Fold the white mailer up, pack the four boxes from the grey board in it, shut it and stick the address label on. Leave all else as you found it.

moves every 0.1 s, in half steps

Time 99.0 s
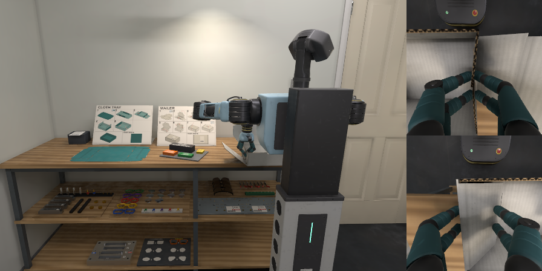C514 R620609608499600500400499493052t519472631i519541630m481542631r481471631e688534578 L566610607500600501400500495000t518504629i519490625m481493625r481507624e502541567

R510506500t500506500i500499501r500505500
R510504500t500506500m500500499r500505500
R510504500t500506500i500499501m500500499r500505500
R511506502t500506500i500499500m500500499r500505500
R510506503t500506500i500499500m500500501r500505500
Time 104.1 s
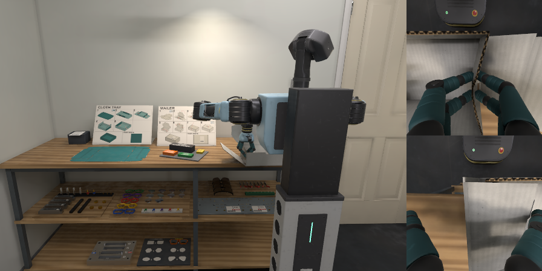C514 R624611608500600500400500493112t519406613i519594613m481594614r481407614e691535577 L566610607500600501400500495000t518506630i519493624m481494624r481507625e502542567

R480536497
R475546496i500501499
R478548497
R488544497
R496542498i500502498m500498501
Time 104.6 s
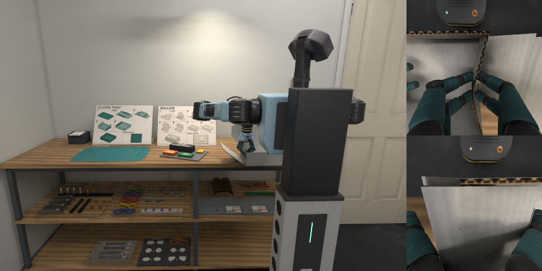C514 R619619608499600500400499493112t519405613i519593614m481597611r481406613e686539579 L566610607500600501400500495000t518506630i519493624m481494624r481507625e502542567

R502542496m500497502
R502548496m500496502
Ri500502498m500499500r500500499
R503524498499498498500
Rm500503497
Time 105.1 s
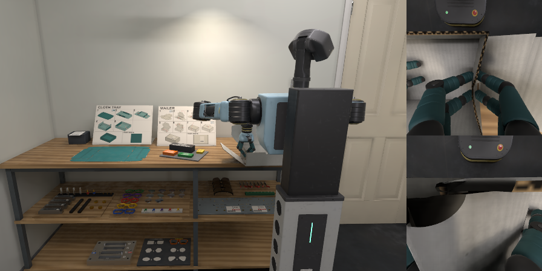C514 R619622608499600501400499494112t519405613i519594613m481591616r481406613e685541579 L565610607500600501400500495000t518506630i519492624m481494624r481507625e502542567

Ri500501499m500504496
hold
R503518498t500506504i500494504m500495503r500500499 L498506501
R503502498r500500499 L490506500
R502488499i500494504m500494504r500499499e501486502 L484506499
R497474500t500506504i500494504m500494504 L486506501
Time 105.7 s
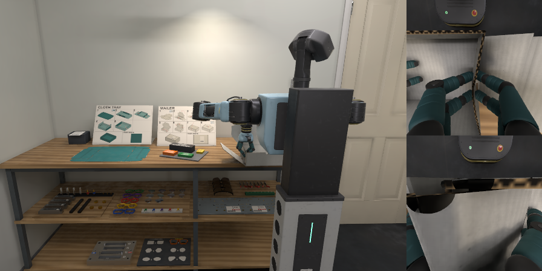C514 R619622608499600500400499493112t519412617i519589617m481588617r481411617e686541579 L564610607500600501400500495000t518506630i519492624m481494624r481507624e501542566

R490466497t500506503i500494503m500494503r500497498
R486466498t500506503i500494503m500495503 L494508499
R486476498t500505503i500495503m500495503
R492484499t500506504i500494504m500495504
R497490500i500494504m500495503
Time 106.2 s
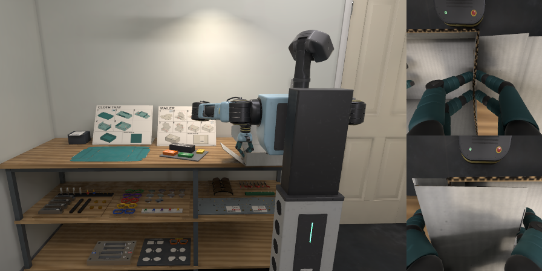C514 R617616608499600500400499493112t519420622i519581622m481581622r481408615e685538580 L563610607500600501400500495000t519506630i519492624m481494624r481507624e500542565

R500492500t500505504m500494504
R500490500t500498499i500495503m500493504
R502488499i500496503
R506486498i500496503m500495503
R507484500t500499499i500496503m500496503
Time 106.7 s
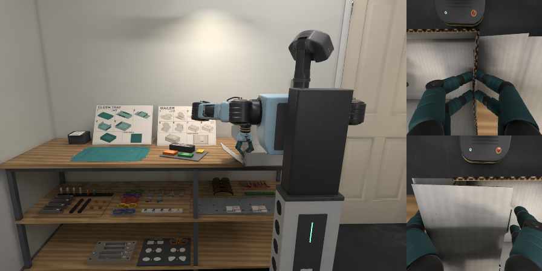C514 R617613608500600500400500493112t519420623i519574626m481573627r481408615e685537579 L563610607500600501400500495000t519506630i519492624m481494624r481507624e500542565

R507484500i500495503m500496503
R508488501i500495503m500496503
R510494500i500494503m500494503
R510496500i500495502m500493502
R510498500i500495502m500493501
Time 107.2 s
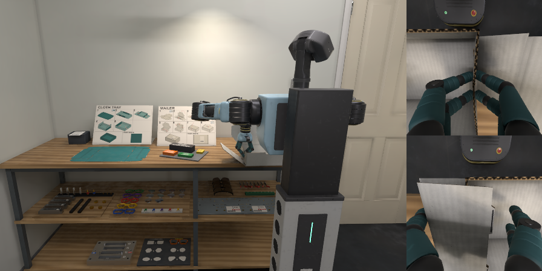C514 R620611608500600500400500493112t519420623i519567630m481566631r481408615e687536579 L563610607500600501400500495000t519506630i519492624m481494624r481507624e500542565

R510498500i500496501
R509498498i500494500m500496500
R506498498m500496500
Ri500496500m500496500
Ri500495500m500496500
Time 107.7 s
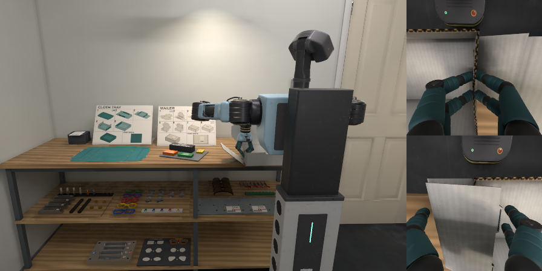C514 R621611608500600500400500493112t519420623i519560631m481559631r481408615e689535578 L563610607500600501400500495000t519506630i519492624m481494624r481507624e500542565

Ri500495500m500496500
Ri500495500m500496500
Ri500495500m500496500
Ri500495500m500496500
Ri500495500m500496500
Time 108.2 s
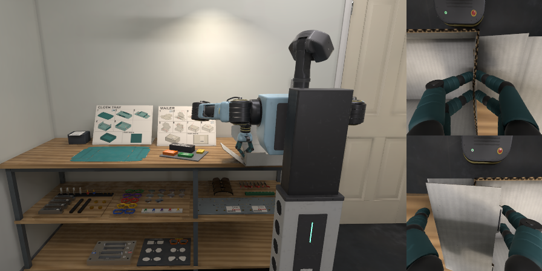C514 R621611608500600500400500493112t519420623i519553631m481553632r481408615e689535578 L563610607500600501400500495000t519506630i519492624m481494624r481507624e500542565

Ri500495500m500496500
Ri500495500m500496500
Ri500495500m500496500
R500498497i500495500m500496500
Ri500495500m500496500
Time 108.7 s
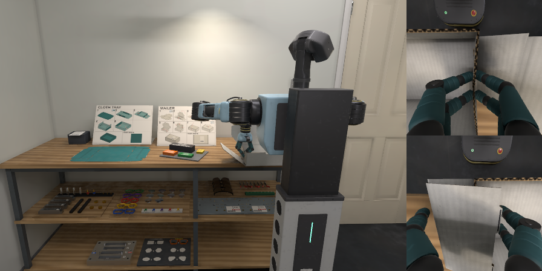C514 R621610608500600500400500493109t519420623i519546631m481547631r481408615e689535578 L563610607500600501400500495000t519506630i519492624m481494624r481507624e500542565

Ri500495500m500496500
Ri500495500m500496500
R499500498i500495500m500496500
Ri500495500m500496500
Ri500495500m500496500
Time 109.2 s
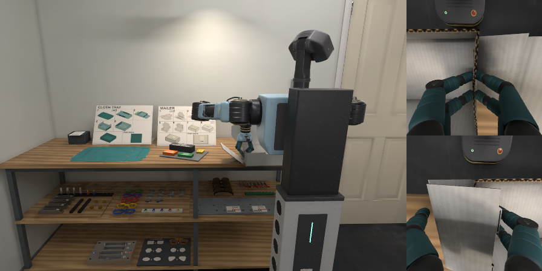C514 R621610607500600500400500493103t519420623i519539631m481542631r481408615e689535578 L563610607500600501400500495000t519506630i519492624m481494624r481507624e500542565

Ri500495500m500496500
Ri500495500m500496500
Ri500495500m500496500
Ri500495500m500495500
Ri500495500m500495500
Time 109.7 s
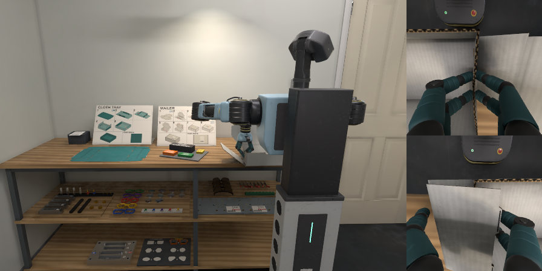C514 R621610607500600500400500493097t519420623i519533631m481537631r481408615e689535578 L563610607500600501400500495000t519506630i519492624m481494624r481507624e500542565

Ri500495500m500495500
Ri500495500m500495500
Ri500495500m500495500
Ri500495500m500495500
Ri500495500m500494500
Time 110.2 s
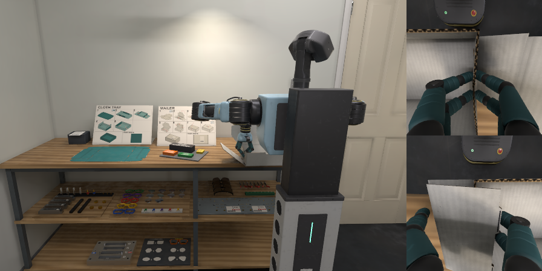C514 R621610607500600500400500493089t519420623i519526631m481530632r481408615e689535578 L563610607500600501400500495000t519506630i519492624m481494624r481507624e500542565

Ri500495500m500494500
Ri500495500m500494500
Ri500495500m500494500
Ri500495500m500494500
Ri500495500m500494500
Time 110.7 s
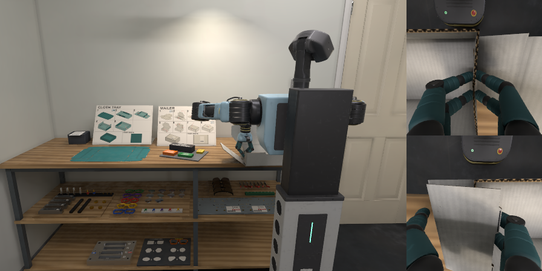C514 R621610607500600500400500493083t519420623i519520631m481522632r481408615e689535578 L563610607500600501400500495000t519506630i519492624m481494624r481507624e500542565

Ri500495500m500494500
Ri500495500m500494500
Ri500495500m500494500
Ri500495500m500494500
Ri500495500m500494500
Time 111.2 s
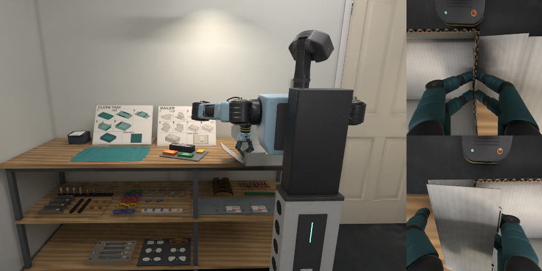C514 R621610607500600500400500493076t519420623i519512631m481513632r481408615e689535578 L563610607500600501400500495000t519506630i519492624m481494624r481507624e500542565

Ri500495500m500494500
Ri500495500m500494500
Rt500501501i500500501m500499501r500501501
Rt500504503i500517505m500516504r500508506
Rt500509506i500535505m500536504r500517512
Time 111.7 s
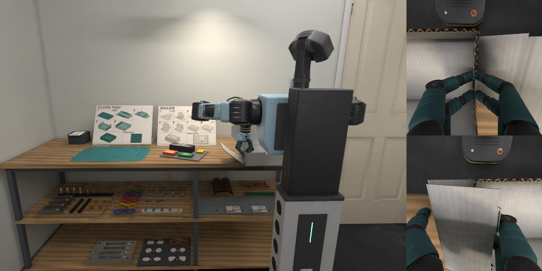C514 R621610607500600500400500493077t519422624i519515634m481515634r481411618e689535578 L563610607500600501400500495000t519506630i519492624m481494624r481507624e500542565

Rt500512507i500545502m500550500r500523514
Rt500510506i500536499m500537499r500520512
Ri500531494m500530495r500513507
hold
Rt500502501
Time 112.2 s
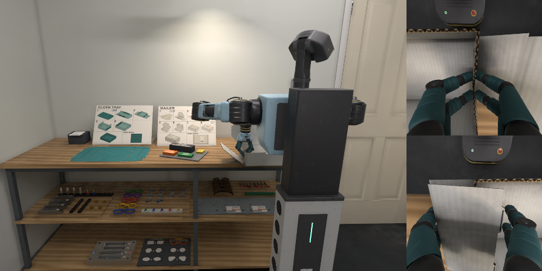C514 R621610607500600500400500493112t519433631i519563632m481563632r481433631e689535578 L563610607500600501400500495000t519506630i519492624m481494624r481507624e500542565

hold
R499476498i500490499m500490499
R502434499501500504500
R510404497501500512500i500489500m500490499e533460480
R523402498500500523500i500489500m500490499
